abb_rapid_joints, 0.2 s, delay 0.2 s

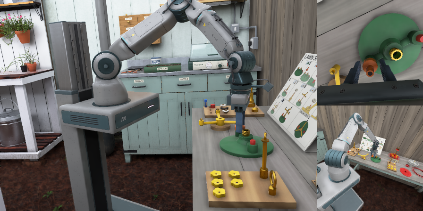R joints -37 53 -44 98 47 49 145, 593 56 50, 0 -1 -100, 11 -99 1, 45. Torso joints 525. Base. Camera 811 -814 365, -52 82 -25, 85 52 -7
MoveAbsJ [-36.5,53.0,-44.0,98.2,46.7,49.1,145.0], vmax, fine, tool0;
g_MoveTo 44.9;
Set_torso [524.7];
Set_base [0.0,0.0,0.0];

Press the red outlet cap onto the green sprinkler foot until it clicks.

MoveAbsJ [-37.5,51.1,-45.4,98.4,45.3,50.6,146.0], vmax, fine, tool0;
